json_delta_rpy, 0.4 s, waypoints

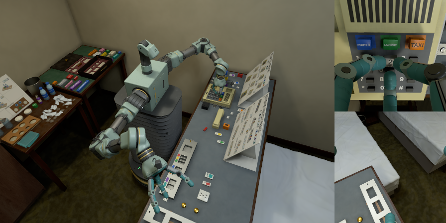R 485 -683 437, 76 -43 -49, -64 -63 -44, 142, tips 0 -82 147, 71 41 147, -71 41 147. L 425 342 62, 0 0 -100, 50 -87 0, 12, tips 0 13 146, 13 -7 147, -12 -7 146. Base. Camera 640 -960 1182, -32 62 -71, 91 41 -6

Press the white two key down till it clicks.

{"right": {"position": {"x": -0.1, "y": -0.1, "z": 0.0}, "thumb": {"thumb_x": 0.0, "thumb_y": 0.1, "thumb_z": 0.0}, "middle": {"middle_x": 0.1, "middle_y": -0.1, "middle_z": 0.0}}, "left": {"position": {"x": 2.4, "y": 0.0, "z": -12.2}, "grip": 0.00, "thumb": {"thumb_x": 0.0, "thumb_y": -8.3, "thumb_z": 0.1}, "index": {"index_x": -7.8, "index_y": 4.0, "index_z": 0.1}, "middle": {"middle_x": 6.1, "middle_y": 4.1, "middle_z": 0.1}}, "base": {"forward": 0.0, "left": -0.1, "turn_left": 0.0}}
